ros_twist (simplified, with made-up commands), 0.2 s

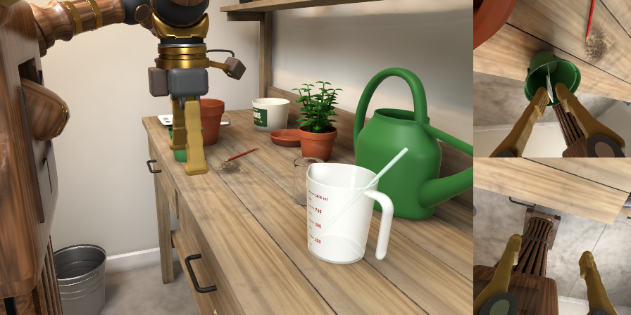R 337 -87 217, 0 0 -100, 0 -100 0, 100. L 455 530 114, -10 -36 -93, 66 -72 21, 13. Camera 232 -610 388, 31 90 -32, 94 -33 -1

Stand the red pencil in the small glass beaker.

right_twist: {linear: {x: 0.000, y: 0.000, z: 0.000}, angular: {x: 0.00, y: 0.00, z: 0.00}}
right_gripper: {position: 0.100}
left_twist: {linear: {x: 0.112, y: -0.056, z: 0.096}, angular: {x: 0.30, y: -0.09, z: -0.13}}
left_gripper: {position: 0.013}
